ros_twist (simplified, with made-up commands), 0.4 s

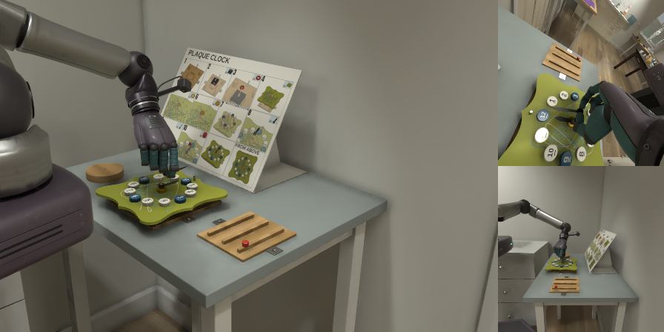R 463 99 73, 0 -1 -100, -42 -91 1, 2, tips 18 34 106, 19 57 108, 7 45 63, -10 42 56, -22 42 51. Base. Camera -263 -646 507, 75 55 -37, 59 -81 2

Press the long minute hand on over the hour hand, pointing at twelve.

twist: {linear: {x: -0.001, y: 0.016, z: 0.002}, angular: {x: 0.00, y: 0.00, z: 0.00}}
gripper: {position: 0.000}
thumb: {thumb_x: 0.000, thumb_y: 0.000, thumb_z: 0.000}
index: {index_x: 0.000, index_y: 0.000, index_z: 0.000}
middle: {middle_x: 0.000, middle_y: 0.000, middle_z: 0.000}
ring: {ring_x: 0.000, ring_y: 0.000, ring_z: 0.000}
little: {little_x: 0.000, little_y: 0.000, little_z: 0.000}
cmd_vel: {linear: {x: 0.000, y: 0.000}, angular: {z: 0.000}}
